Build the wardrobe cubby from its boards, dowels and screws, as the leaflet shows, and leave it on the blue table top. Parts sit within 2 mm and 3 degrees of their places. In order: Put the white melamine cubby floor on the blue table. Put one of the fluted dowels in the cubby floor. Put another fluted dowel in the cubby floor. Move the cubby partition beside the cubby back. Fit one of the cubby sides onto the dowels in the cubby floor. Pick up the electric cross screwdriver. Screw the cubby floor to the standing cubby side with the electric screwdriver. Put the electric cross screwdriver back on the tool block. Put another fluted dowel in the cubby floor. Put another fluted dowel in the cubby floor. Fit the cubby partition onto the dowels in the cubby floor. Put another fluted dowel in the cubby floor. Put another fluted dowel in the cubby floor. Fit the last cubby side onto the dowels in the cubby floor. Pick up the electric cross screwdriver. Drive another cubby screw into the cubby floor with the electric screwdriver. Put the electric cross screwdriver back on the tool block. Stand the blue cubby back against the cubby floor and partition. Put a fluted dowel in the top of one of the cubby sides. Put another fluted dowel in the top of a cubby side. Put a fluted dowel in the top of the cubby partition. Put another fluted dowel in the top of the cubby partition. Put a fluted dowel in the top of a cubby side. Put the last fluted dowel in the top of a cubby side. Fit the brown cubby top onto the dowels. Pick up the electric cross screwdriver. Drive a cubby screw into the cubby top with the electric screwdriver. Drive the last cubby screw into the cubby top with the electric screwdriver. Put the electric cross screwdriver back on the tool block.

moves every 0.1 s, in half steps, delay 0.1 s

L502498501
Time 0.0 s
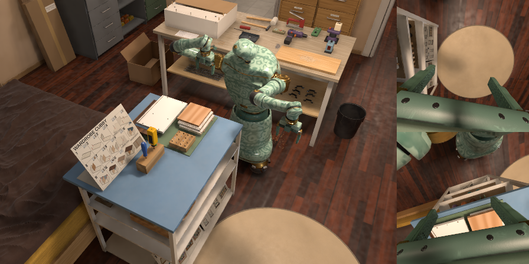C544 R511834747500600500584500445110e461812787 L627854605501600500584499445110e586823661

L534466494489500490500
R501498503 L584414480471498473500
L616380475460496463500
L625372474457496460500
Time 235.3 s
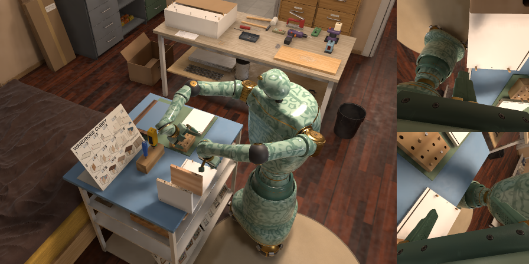C544 R488841590559574531566433534110e491788634 L519861556521594528420500560000e564781507

R502500490505548485500
R501500489504548486500
R501500489502546486500
R501500489499546484500
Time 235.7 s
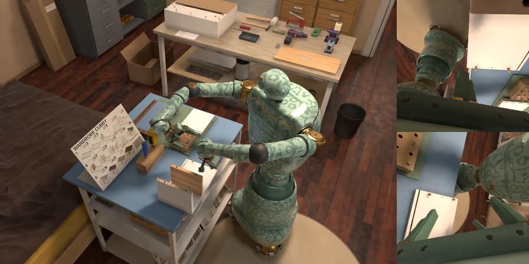C544 R488840587575566509565425507110e490795640 L519861556521594528420500560000e564781507

R500500487496548485500
R498500486496548485500
R495500487494548484500
R493500486493548486500
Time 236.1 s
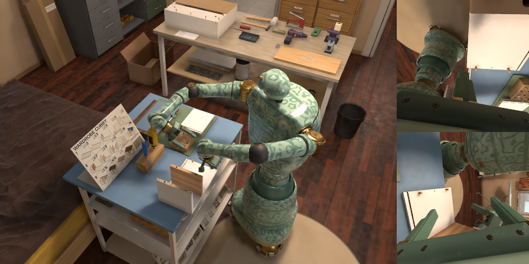C544 R487840585580556479554417487110e491804650 L519861556521594528420500560000e564781507

R493498486493548486500
R494496489493544486500
R496498494495528491500
R499500497497510496500
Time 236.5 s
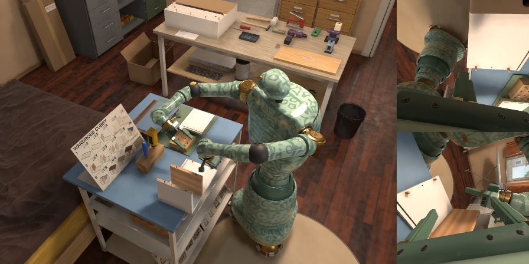C544 R486839582574545450537411474110e494811663 L519861556521594528420500560000e564781507

hold
hold
hold
hold
hold
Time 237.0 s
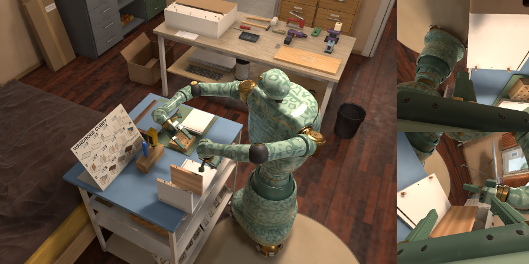C544 R485838581572544446535410473110e495812664 L519861556521594528420500560000e564781507

R504502502
hold
hold
hold
B498500500
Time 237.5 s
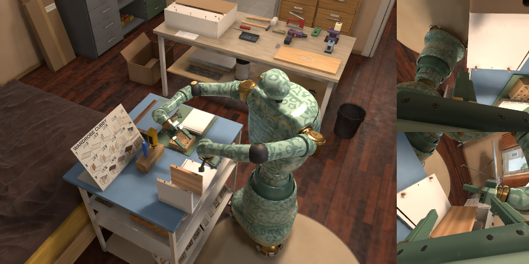C544 R485839582572544446535410473110e495812665 L519861556521594528420500560000e564781507

B492498501
B482497502
B473496504
R505498503 B465494505
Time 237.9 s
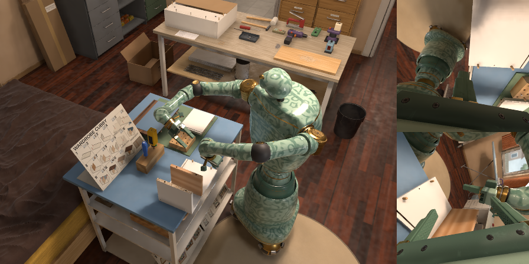C544 R489839585572544446535410473110e498812667 L523861560521594528420500560000e568781510

B457492505
B450491506
B444490507
B440490508
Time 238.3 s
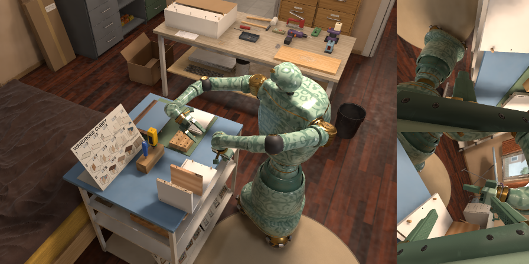C544 R506838597573544448535410474110e510812678 L540861572520594528419500558000e583781522

B436489508
B435488509
B436488510
B435490509
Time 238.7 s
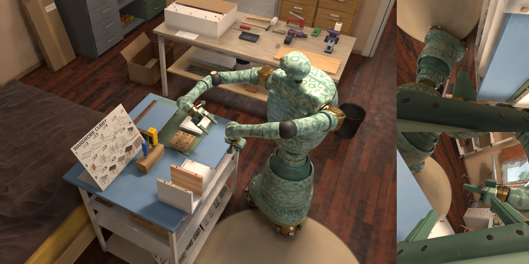C544 R523840614575542450534409475110e528812691 L558862590520594528417501556000e607782538

B435494502
B439496498
B445491508
B451490510
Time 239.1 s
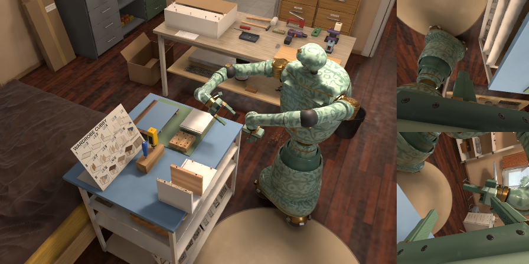C544 R549838632576544451536410476110e552812711 L585861609519594529416500554000e635781560

B457490508
L497502501 B465491506
B474493504
B483496503
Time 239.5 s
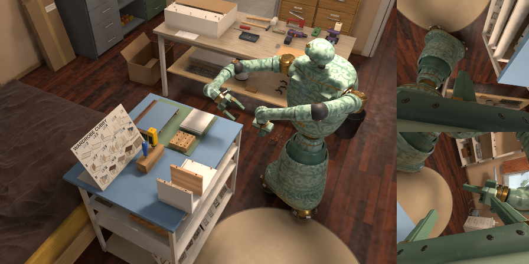C544 R561838643576544452537410477110e562812721 L596861620518594529415500553000e648781571

B492498502
B499496501
B502491501
B503485502
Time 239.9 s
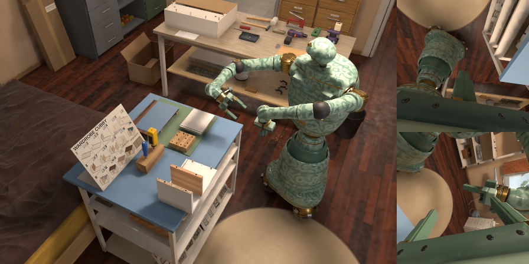C544 R561838644577544453537410477110e561812724 L597861622518594529415500552000e648781574

B504478503
B506471503
B507465504
B508460505
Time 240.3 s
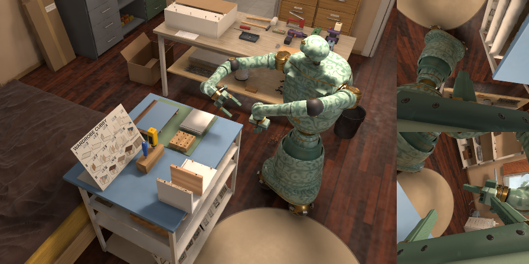C544 R554838650577544454537410477110e555812728 L589861628517594530414500552000e642781579

B510455506
B511451506
B511448505
B510443506
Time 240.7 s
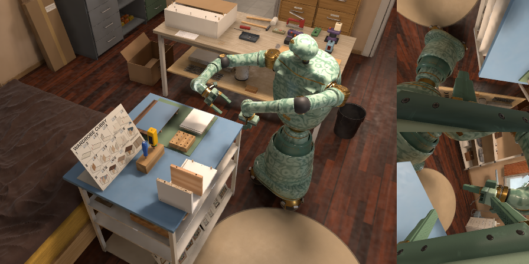C544 R538839659578544455538410477110e539811742 L574861638517594531413499550000e628781594

B510441507
B511441508
B511442508
B510442508
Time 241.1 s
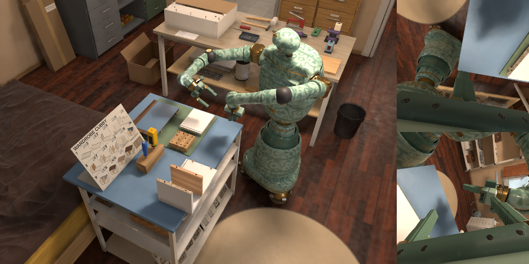C544 R516839676579544457538410478110e513811760 L552861656516594530412500548000e605780614

B510444507
B510447506
B509451506
B508455506
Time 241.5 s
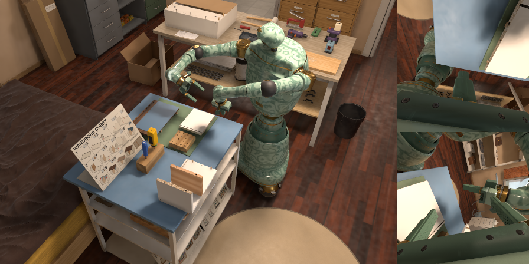C544 R497839689580544459538410479110e493811773 L535861670516594531411500546000e588781629

B507460505
B506466504
B505472503
B504479503
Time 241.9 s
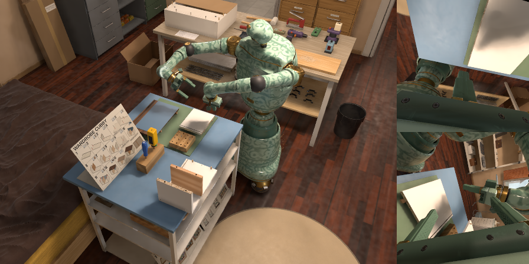C544 R487839697580544460539410480110e483811779 L524861678516594531411500545000e579780636

B503486502
B502492501
hold
hold
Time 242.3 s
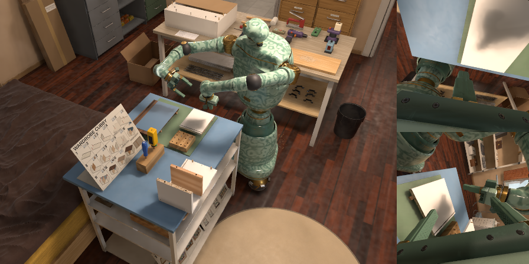C544 R482839699581544460539410480110e477811782 L520861680515594531411500545000e574780640

R503502499 L503504499
R507526499 L508528497
R510550498 L515554496501498498500
R512560497 L519564493
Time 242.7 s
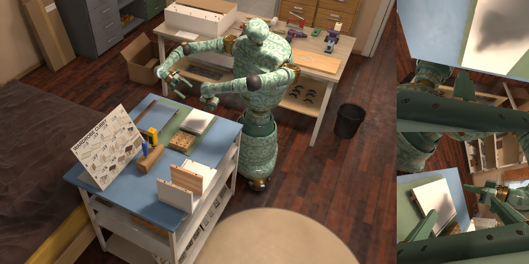C544 R483843699581544460539410480110e477812782 L521866680516594531410500545000e574782639

R512560497 L517560492502498501500
R512560497498502499500 L511536496
R511556496 L504510500500498500500
R507534499 L502500501
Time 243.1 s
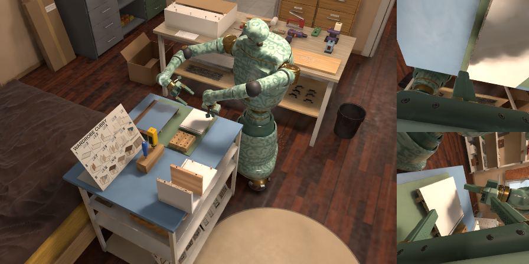C544 R486857698581543459538410480110e478818781 L524876679515593532410500543000e574789637

hold
hold
hold
hold
hold
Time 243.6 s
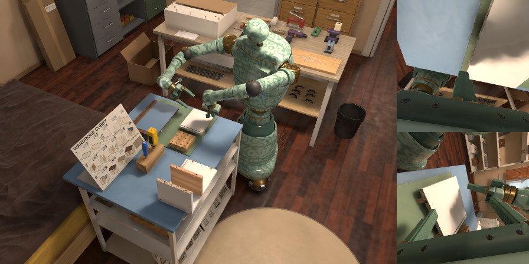C544 R486859697580543459538410480110e478820781 L524876679516593532410500543000e574789637

R499496502 L500496500
hold
R500498500
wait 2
R504524500 L502518501
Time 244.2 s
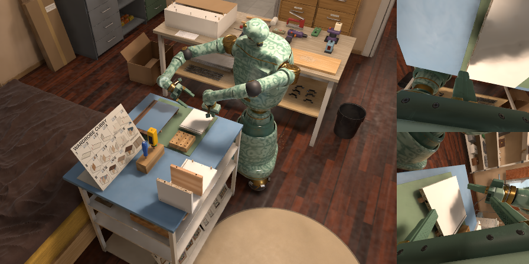C544 R486859697580543459538410480110e478820780 L524876679515593532410500543000e574789637

R507548499 L502538501
R508558497 L502546501
R509554495 L502546501
R515542496 L499540502
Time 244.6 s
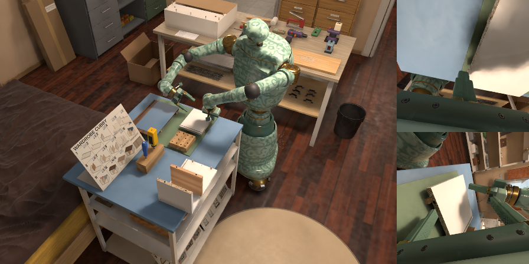C544 R487869697581543459538410480110e479824778 L524884679516593532410501543000e573794638

R521530492 L496530503
R519518491 L497516501
R517506492
R519502491
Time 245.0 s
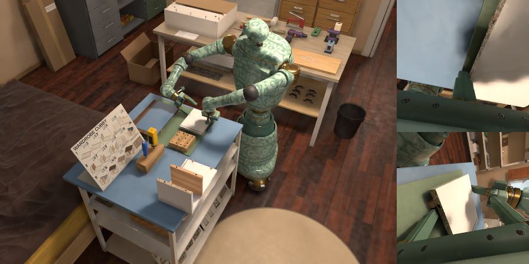C544 R491875695580543459538410480110e481827777 L524890679516593532410500543000e572799639

R523502489500498500500
R525500490
R525498490
R522490490
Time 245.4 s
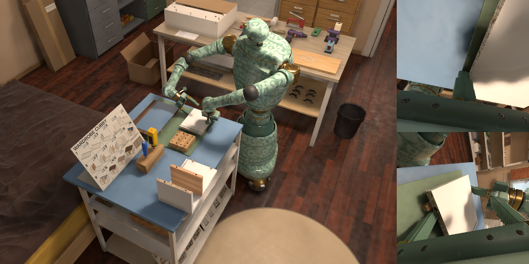C544 R494875694580545459540411480110e481827777 L524890679516593532410501543000e572799639

R517480492
R509474495
R505474498
R505482498
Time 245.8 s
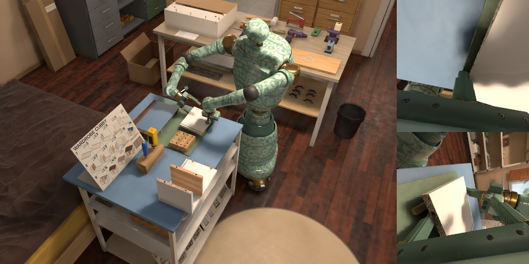C544 R496871692580544460539410480110e480827778 L524890679516593532410501543000e572799639

R503492499
hold
R502498501498500499460
R502498501498500499460
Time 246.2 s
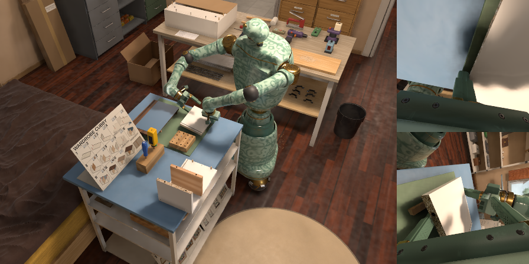C544 R496870692580544460539410480105e480826778 L524890679516593532410501543000e572799639

R502498501500500500460
R502498501500500500460
R502498501500500500460
R500500500500500500469
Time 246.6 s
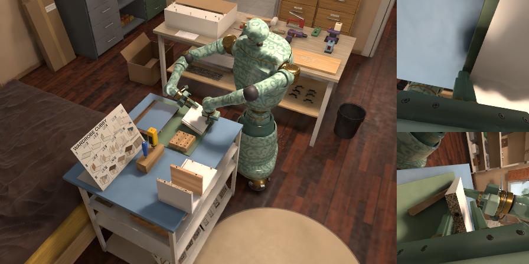C544 R497870692580543459539410481018e480826778 L524890679516593532410501543000e572799639

hold
hold
hold
L501500503
R503496499
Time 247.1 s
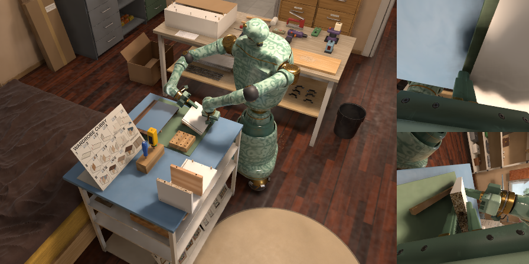C544 R496870692580544460539410480016e480826778 L524890679516594532410500543000e572799639

hold
hold
R500476500 L510480498
R499454502 L519460493
R504442502495492502500 L522452490
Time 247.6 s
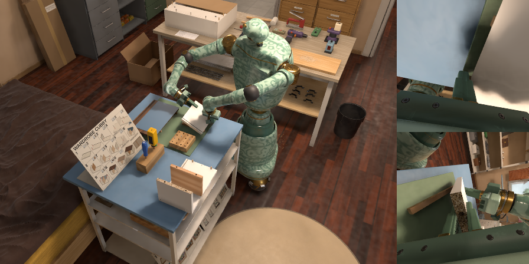C544 R496867692580544460539410480016e480825778 L525887678515594532410500543000e573797638

R512440499492480507500 L520448490
R521456497488468516500 L513424477
R529474496484456521500 L507398466498498499500
R533482496478452523500 L506386459498496499500
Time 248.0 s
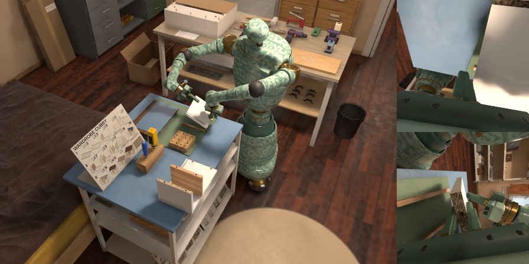C544 R500857692582550473550414494016e478820776 L528872674515594532409500542000e578787633

R531484495476452524500 L504388453498494499500
R529484496474452523500 L502388453500494500500
R525486494473454520500 L502388453500496500500
R526486492471454520500 L503388451498496499500
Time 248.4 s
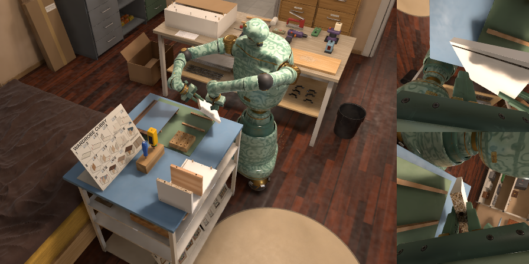C544 R507854691577564495561429534016e477813764 L528844662513594531408500538000e588769629

R526484492471454520500 L501386452498494499500
R525484494470454517500 L502386453498494499500
R523484493471452515500 L505388452498496499500
R524484491471454515500 L511390452498494499500
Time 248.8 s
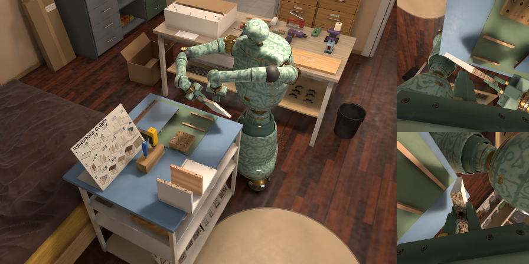C544 R512852689567574506553447565016e477809759 L528822653511595531406500535000e593761631

R524484491470454512500 L527398455500494500500
R524486491471452511500 L564432468500494500500e565458493
R522484490471452511500 L599470482498494499500
R524484491473452511500 L616498493497494501500
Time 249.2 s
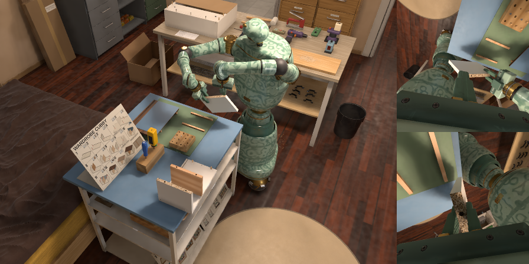C544 R517849687555583511528469591016e478804754 L538804644509595531405499531000e603751631

R524484491473450510500 L612514502
R522484490474450508500 L568514505498498499500
R519484491477450507500 L523506502
R519486491478448505500 L502500501
